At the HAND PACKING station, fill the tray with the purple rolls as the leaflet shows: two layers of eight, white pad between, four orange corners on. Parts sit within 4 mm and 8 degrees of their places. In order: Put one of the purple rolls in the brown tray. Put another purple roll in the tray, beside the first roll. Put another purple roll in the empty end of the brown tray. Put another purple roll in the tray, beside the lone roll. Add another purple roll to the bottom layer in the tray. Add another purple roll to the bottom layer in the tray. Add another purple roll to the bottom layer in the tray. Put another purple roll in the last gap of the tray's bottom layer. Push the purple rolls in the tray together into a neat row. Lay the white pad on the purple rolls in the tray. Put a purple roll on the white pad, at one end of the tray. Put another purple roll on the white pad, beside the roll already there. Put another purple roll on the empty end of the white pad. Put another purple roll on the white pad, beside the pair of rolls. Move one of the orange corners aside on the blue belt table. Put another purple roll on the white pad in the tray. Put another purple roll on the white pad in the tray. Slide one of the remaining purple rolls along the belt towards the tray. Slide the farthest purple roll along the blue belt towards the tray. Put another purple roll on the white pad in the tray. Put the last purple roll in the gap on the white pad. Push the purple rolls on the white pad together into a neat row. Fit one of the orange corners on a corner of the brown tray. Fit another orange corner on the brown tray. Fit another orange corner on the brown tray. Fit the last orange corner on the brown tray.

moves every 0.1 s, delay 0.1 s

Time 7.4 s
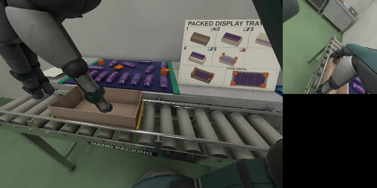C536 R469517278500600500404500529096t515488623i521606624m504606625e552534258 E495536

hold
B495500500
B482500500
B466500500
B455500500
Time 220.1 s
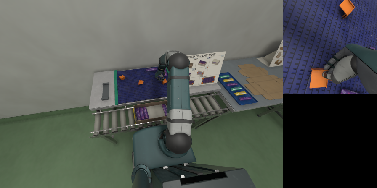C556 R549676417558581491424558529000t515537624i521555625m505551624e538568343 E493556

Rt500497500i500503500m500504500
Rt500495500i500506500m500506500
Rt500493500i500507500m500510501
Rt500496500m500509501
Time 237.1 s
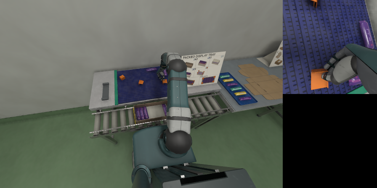C556 R551677420542580457444560557006t515534624i521556625m504554625e541580349 E493556

hold
Rm500499500
hold
Ri499497499
Rm500499500
Rt500505499
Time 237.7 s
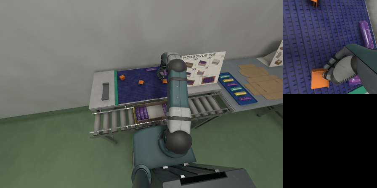C556 R551677420542580457444560557003t515536624i521555625m504553625e541580349 E493556

hold
R501500500
R501498500t501506498m500499499
R500497500t501507498i500496498m500498499
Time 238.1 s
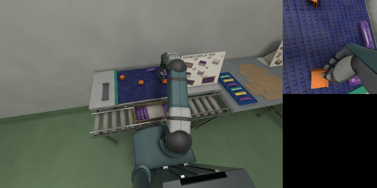C556 R551677420542580457444560557003t515536624i521555625m504553625e541580349 E493556

R500495500
R500487499t500505499i500496499
R500480499501500500500t500504499
R500482500506500500500
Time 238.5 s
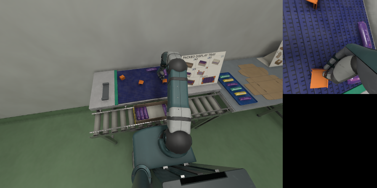C556 R551674420542580457444560557000t515538623i521554624m504552624e541578348 E493556

R500490500510500499500m500498500
R500505499507500499500
R500517500503500500500
R500519501
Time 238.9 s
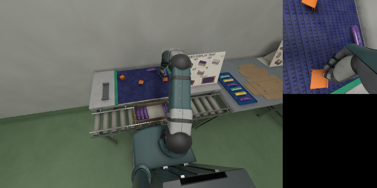C556 R551670420543583465444555562000t515538624i521554625m504551625e541570344 E493556

R500513500
R499506499
hold
Rt500506499i500496499
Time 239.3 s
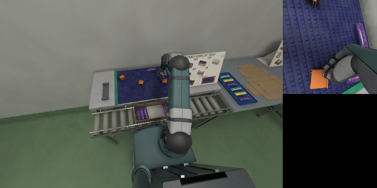C556 R551676420543584466444554563000t515538624i521553625m504551625e541573346 E493556

hold
Rt500504499i500497499
Rt500501500i500500499
Rt500499500i500502500m500501500
Rt500497499i500504500m500504500
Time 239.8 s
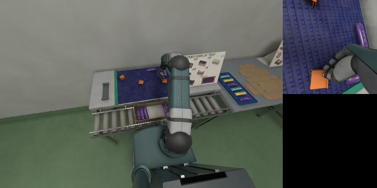C556 R551676420543584466444554563000t515537624i521553625m504551625e541573345 E493556

Rt500495499i500506500m500506500
Rt501491500i500508501m500511501
hold
Rt500497501
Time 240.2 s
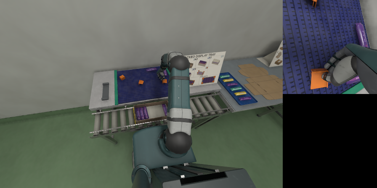C556 R551676420543584466444554563014t515531624i521560625m504559625e541573345 E493556

Rt500501500i500502500m500502500
hold
Rt500501500
hold
R501497500
R501490500
